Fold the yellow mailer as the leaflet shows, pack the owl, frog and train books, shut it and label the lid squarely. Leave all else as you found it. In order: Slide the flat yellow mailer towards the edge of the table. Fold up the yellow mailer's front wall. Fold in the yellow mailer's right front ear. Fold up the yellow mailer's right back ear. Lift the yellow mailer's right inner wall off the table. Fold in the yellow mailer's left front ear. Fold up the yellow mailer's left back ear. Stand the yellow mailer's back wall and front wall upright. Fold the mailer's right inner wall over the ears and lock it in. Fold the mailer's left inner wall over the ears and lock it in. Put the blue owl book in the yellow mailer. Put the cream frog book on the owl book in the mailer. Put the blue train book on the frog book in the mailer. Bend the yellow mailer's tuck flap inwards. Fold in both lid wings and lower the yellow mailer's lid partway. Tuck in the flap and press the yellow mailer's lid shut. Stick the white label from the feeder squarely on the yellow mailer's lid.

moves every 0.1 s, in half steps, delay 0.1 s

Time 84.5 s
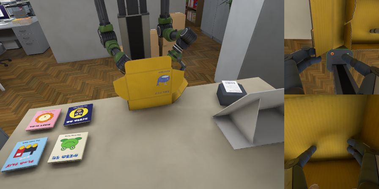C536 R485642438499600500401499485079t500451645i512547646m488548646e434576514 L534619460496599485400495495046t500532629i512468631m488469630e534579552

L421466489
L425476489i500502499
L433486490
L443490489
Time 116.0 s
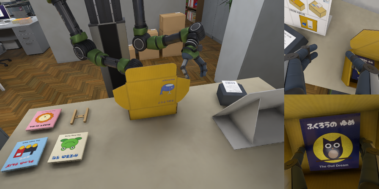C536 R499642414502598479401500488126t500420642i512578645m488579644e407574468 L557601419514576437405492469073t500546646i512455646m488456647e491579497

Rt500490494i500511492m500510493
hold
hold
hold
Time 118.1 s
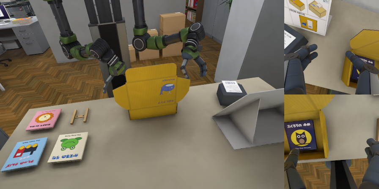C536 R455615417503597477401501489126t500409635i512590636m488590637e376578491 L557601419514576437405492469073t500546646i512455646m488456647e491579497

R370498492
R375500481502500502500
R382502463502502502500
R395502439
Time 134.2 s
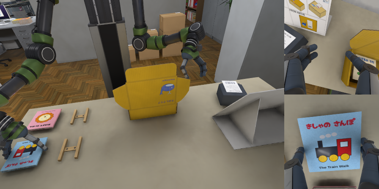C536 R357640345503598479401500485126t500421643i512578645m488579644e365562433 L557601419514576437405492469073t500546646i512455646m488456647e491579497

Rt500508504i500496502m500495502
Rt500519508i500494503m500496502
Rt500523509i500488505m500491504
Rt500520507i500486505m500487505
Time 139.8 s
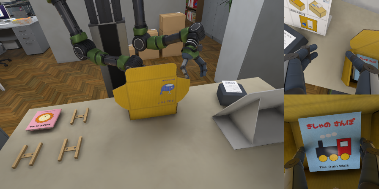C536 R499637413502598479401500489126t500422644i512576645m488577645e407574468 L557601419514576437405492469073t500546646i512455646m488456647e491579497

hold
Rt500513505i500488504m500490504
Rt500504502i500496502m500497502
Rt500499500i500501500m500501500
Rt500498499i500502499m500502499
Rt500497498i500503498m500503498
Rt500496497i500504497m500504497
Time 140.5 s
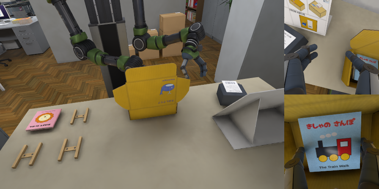C536 R499637413502598479401500489126t500419643i512579644m488580644e407574468 L557601419514576437405492469073t500546646i512455646m488456647e491579497

Rt500488491i500512491m500511491
R498498502t500490493i500510493m500509494
Rt500493495
hold
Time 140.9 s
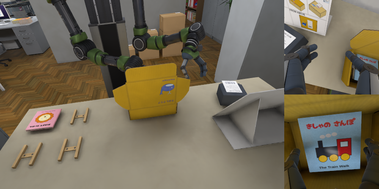C536 R499638413502598479401500489126t500410636i512588638m488589637e407574468 L557601419514576437405492469073t500546646i512455646m488456647e491579497

Rm500500499
hold
R498494502
R498466504
R497432508
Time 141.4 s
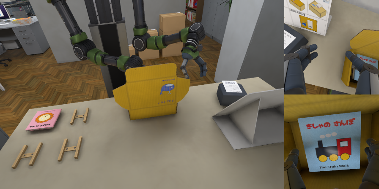C536 R499636414502598479401500489126t500409635i512590637m488589636e407574469 L557601419514576437405492469073t500546646i512455646m488456647e491579497

R496406518494500499500
R492398529490500499500
R481398540488500501500
R470400547488500503500
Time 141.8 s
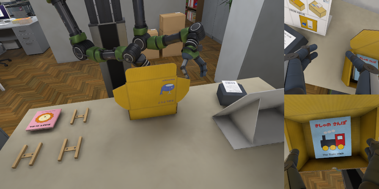C536 R498618418503597474401500488126t500409635i512590637m488589636e404576472 L557601419514576437405492469073t500546646i512455646m488456647e491579497

R455408551487502504500
R447414552489502507500
R441418553491504507500
R443424551493504507500
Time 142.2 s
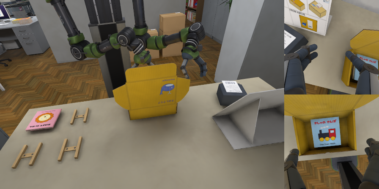C536 R491604426500595468401497489126t500409635i512590637m488589636e399577476 L557601419514576437405492469073t500546646i512455646m488456647e491579497

R461448536495502505500
R479476520
hold
R498498502
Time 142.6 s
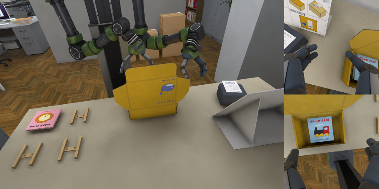C536 R484596431497594465401494491126t500409635i512590637m488589636e395578478 L557601419514576437405492469073t500546646i512455646m488456647e491579497

hold
hold
Rt500503502i500498501m500498502
Rt500508506i500493505m500493506
Rt500513508i500488508m500488508
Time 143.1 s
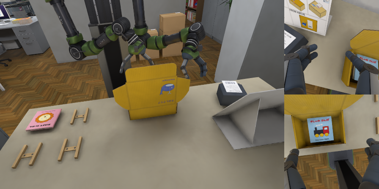C536 R484596431497594465401493491126t500410636i512589637m488589637e396578478 L557601419514576437405492469073t500546646i512455646m488456647e491579497

Rt500513509i500486509m500486509
hold
Rt500505503
hold
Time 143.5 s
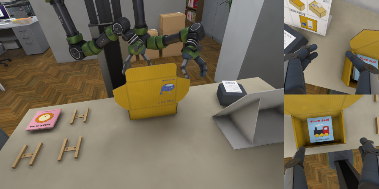C536 R485596431497594465401493491126t500423645i512576646m488576646e396578478 L557601419514576437405492469073t500546646i512455646m488456647e491579497

hold
hold
B496505500
B489514500
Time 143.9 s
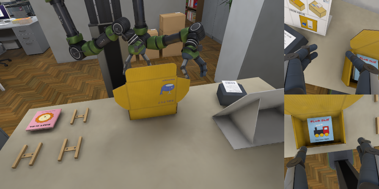C536 R485596431497594466401494491126t500425646i512574647m488574647e396578479 L558601419514576437405492469073t500546646i512455646m488456647e492579498

B481525500
B474534499
B468542499
B463547500
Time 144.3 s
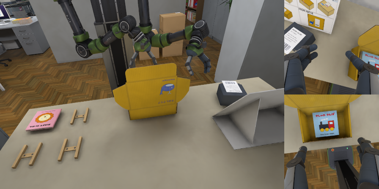C536 R497596444497594465401494491126t500425646i512574647m488574647e408578491 L570601431514576437405492469073t500546646i512455646m488456647e504579510

B461549500
B461549499
B463548499
B466544500
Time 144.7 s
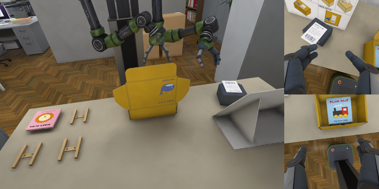C536 R517596463497594465401493491126t500425646i512574647m488574647e428578510 L590601451514576437405492469073t500546646i512455646m488456647e523579529

B470539500
R496500500 B476531499
B483522499
B490512500
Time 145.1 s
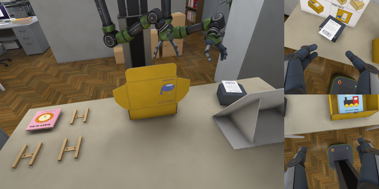C536 R530596476497594465401493491126t500425646i512574647m488574647e440578523 L603601463514576437405492469073t500546646i512455646m488456647e536579542

hold
hold
hold
hold
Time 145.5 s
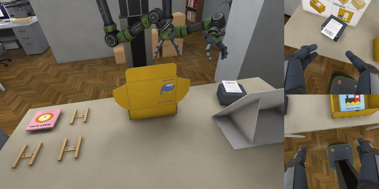C536 R529596476497594465401494491126t500425646i512574647m488574647e441578524 L602601463514576437405492469073t500546646i512455646m488456647e537579543

hold
hold
hold
hold
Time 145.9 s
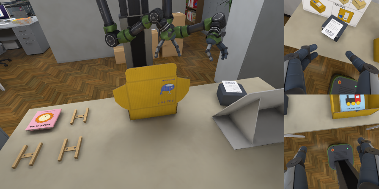C536 R530596477497594465401493491126t500425646i512574647m488574647e441578524 L603601464514576437405492469073t500546646i512455646m488456647e537579543

hold
R473482471498500500500t500508500i500492500m500492500 L469496488495512489500t500507500i500493500m500492500
R452466442t500512500i500488500m500488500 L445496475492522481500t500516500i500484500m500484500
R437452420496500500500m500489500 L425496467489530475500t500523500i500480501m500477500
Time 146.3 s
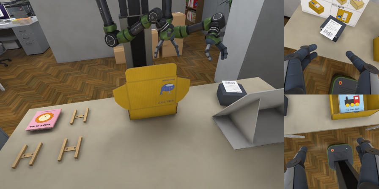C536 R527593472497594465401493491118t500431646i512567647m488567647e441578523 L599601462514574435403496475085t500552646i512450647m488450647e535579544

R431450417496500500500t500510499i500490499m500490499 L420494464487532472500t500521500i500477500m500480500
R431450415494500499500t500511499i500490499m500489499 L420494464487532472500m500486500
R433452416t500511500i500489500m500489500 L422494465487532472500t500508499i500491499m500491499
R433452416494500499500t500512500i500488500m500488500 L422494465487532472500t500504500
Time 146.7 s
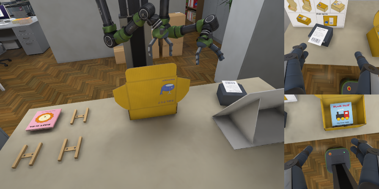C536 R516586458498593463401494491095t500443645i512556646m488555646e440578521 L586600455513568428401510492126t500572646i512428647m488429647e530578548

R433452418t500512497i500488497m500487496 L422496465487532472500
R433452418496500500500t500512494i500488494m500488493 L422496465489532473500
R433450416496500500500t500513487i500487487m500487486 L421496467489532473500
R433452416494500501500t500511491i500492494m500493495 L423494469487532472500
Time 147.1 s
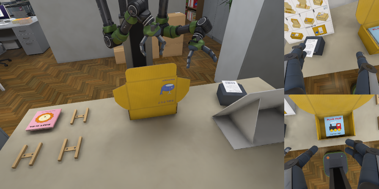C536 R503576441498592461401494491061t500460640i512538641m488538640e442576513 L571599447509559420405530512126t500575646i512426646m488426647e528577555

R433452416t500512498i500492499m500493499 L423494471487532474500
R433452418496500500500t500504494i500497494m500497495 L423494473487532474500
R437454422496500500500m500498493 L423494473489532473500
R456468446 L422496475489532473500
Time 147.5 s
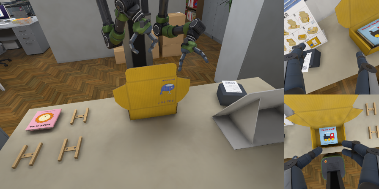C536 R493568427499591458401494491045t500469634i512531635m488531635e443575506 L558598442503553415414545525126t500575646i512426646m488426647e528577558

R479484475t500501499i500500499m500500499 L422496477487532472500
Rt500512495i500491497m500491497 L422496481487532472500
Rt500499500i500500499m500499500 L421494483487532472500
Rt500497500 L421494485489532473500
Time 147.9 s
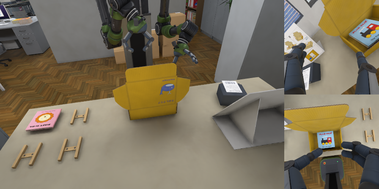C536 R488566422498590457401494491037t500474628i512528630m488528630e443573500 L544598438494547412430561537126t500575646i512426646m488426647e531577561

Ri500504501m500504501 L421494485489532475500
L421494485489532475500
L421496487489532473500
L421494489487532472500
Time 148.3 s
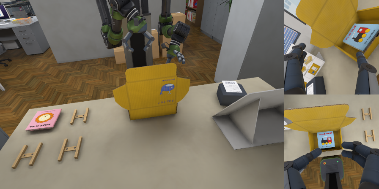C536 R489566422498590457401494491045t500468629i512531631m488530631e443573500 L530597435484542411450574544126t500575646i512426646m488426647e535577561

L421494491487532472500
L422494493487532472500
L422494493489532473500
L420494493489532473500
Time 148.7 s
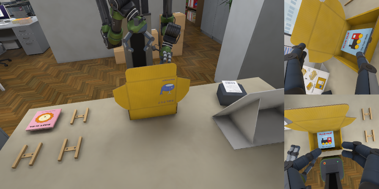C536 R489566422498590457401494491046t500468629i512531631m488531631e443573500 L513596432472539412477586546126t500575646i512426646m488426647e540577557

L421494491489532475500
L421496491489532473500
L427496491489530475500
L448496496492520483500
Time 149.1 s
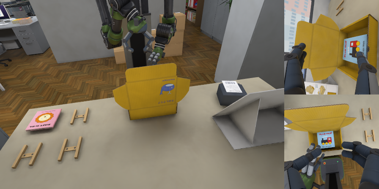C536 R489566422498590457401494491046t500468629i512531631m488531631e443573500 L499595430462539416500591542126t500575646i512426646m488426647e541578551

hold
hold
L500498502
hold
R500498496 L500502496
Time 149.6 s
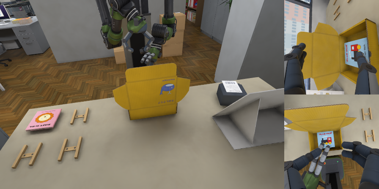C536 R489566422498590457401494491046t500468629i512531631m488531631e443573500 L496595430460539417505591540126t500575646i512426646m488426647e541578550

R504498462 L501520472
R509498423502500500500 L505540444
R512496395504500500500 L506556430
R512496385504500500500 L508562434
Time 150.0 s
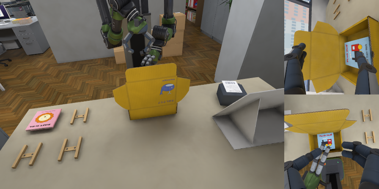C536 R490565413498591458401494491046t500468629i512531631m488531631e446569492 L496599424460538417505592540126t500575646i512426646m488426647e539579544

R512496385504500500500 L506564446
R511498391504498500500 L505560456500498498500
R511510407 L504552466
R509526427 L503546474
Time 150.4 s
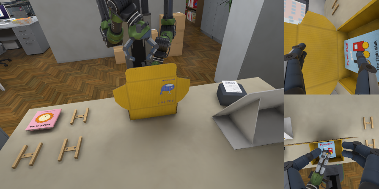C536 R492566392498592462401494490046t500468629i512531631m488531631e449560477 L497611413460539417505591540126t500575646i512426646m488426647e537578537

R504544464500500500500 L502538480500500500500
R498550500498500500500 L502532486
R496540534 L501518494
R493520556494500499500 Lt500502499
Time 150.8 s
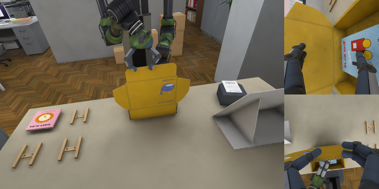C536 R493573386498592462401493490046t500468629i512531631m488531631e448561478 L498618410460539417505591540126t500572647i512426646m488426647e537578534

R492508566494500499500 Lt500505497
R490504567 Lt500507497
R491502557496500500500 Lt500508496
R494504550496500500500m500501500 L500504498t500509496
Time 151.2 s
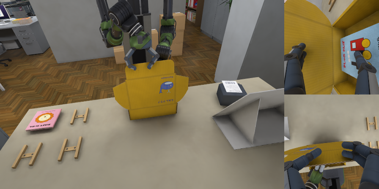C536 R491575397498591459401494490046t500468629i512531631m488530631e446567488 L498618410460539417505591541126t500570647i512426646m488426646e537578534

R495506542 Lt500510496
R495510540 Lt500512495
R496516536500502500500 Lt500513495
R496522534 Lt500513494
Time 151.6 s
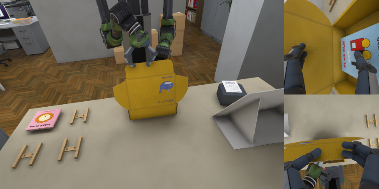C536 R490576404499590457401494490046t500468629i512531631m488531631e444571494 L498618410460538416506592539126t500570647i512426646m488428647e537578534

R496526530m500500499 Lt500514494m500497499
R497528528 Lt500515493
R497532524496500500500 Lt500515493m500496499
R498534520492500499500 Lt500516493m500495498
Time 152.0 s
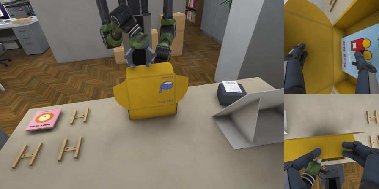C536 R490580409498590457401493490046t500468629i512531631m488531630e442573500 L498618410460538416505592539126t500571647i512426646m488429647e537578534

R498538514488500499500
R499538508486502496500m500500501 Lt500516492m500494498
R500538502482502496500 Lt500516491
R498536498480500498500m500500501 Lt500517491m500492497
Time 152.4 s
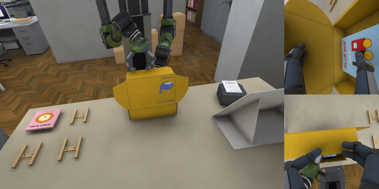C536 R490586411499587450401494491046t500468629i512531631m488531630e439576508 L498617409460538416505592540126t500572647i512426646m488429648e537578533

R499532494478500497500 Lt500517491
R501530492478500497500 Lt500517491m500493497
R501528490478500497500 Lt500517491
R501524488478500499500
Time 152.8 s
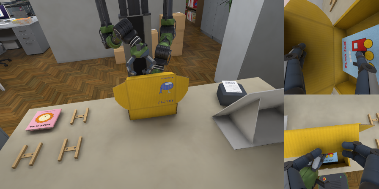C536 R490591410501580441400495492046t500468629i512531631m488531631e436577513 L498617409460538417505592540126t500574646i512426646m488425646e537578533

R501516490484500500500t500499501
Lt500516491m500499499
hold
Lm500502501
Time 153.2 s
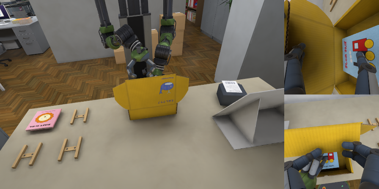C536 R490593408502574433400495492046t500468629i512531631m488531631e435578518 L498617409460538417505592540126t500575646i512426646m488422645e536578533

R500504500 Lm500504502
R498500504 Lt500504496i500505500m500508502
R491484527t500498501 Lt500490499i500512500m500515501
R478466554 Lt500489500i500512500
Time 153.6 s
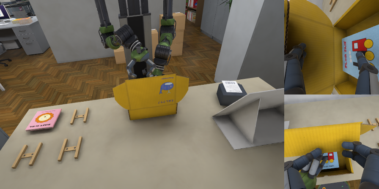C536 R489593410502574433400495492046t500468630i512531631m488531631e434578519 L498618409460539417505591541123t500571645i512432647m488431647e537578533

R449462571 Lt500488500i500511500m500511500
R421470571498498500500 L500496504t500487501i500511500m500511500
R405492553491492495500t500501500 L499484512t500487500i500512500m500511500
R406510531481486490500 L498470520t500488500i500512500m500511500
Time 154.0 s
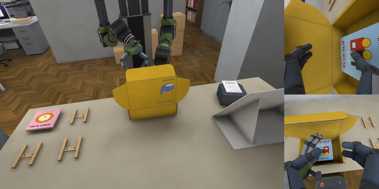C536 R478588421504573431401496490047t500467630i512531631m488531631e428579532 L498618410460539417505591541093t500556646i512446647m488445647e537578534

R423526507472480485500t500501499 L498456536t500489499i500512498m500511500
R441532489468478484500 L500448552t500488494i500512493m500511495
R452536478466476484500 L506442565502498504500t500488489i500512487m500511491
R456534477466476484500 L516440568503496510500t500487485i500511486m500513485
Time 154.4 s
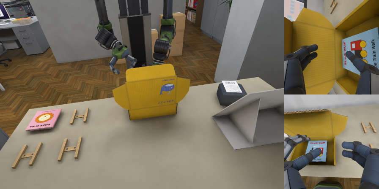C536 R466593420520558421403503477046t500468629i512531631m488531631e427577544 L498609418461539417505591541063t500541641i512462640m488459643e538579541

R459534475464476482500 L526456553503492523500t500495497i500501500m500502499
R459534475464476482500 L534476536506490533500t500489497i500506499m500508498
R459534473464476482500 L540492519507488539500t500498498i500501499m500502497
R461534471466474482500 L541498511509486539500t500491495i500508495m500508495
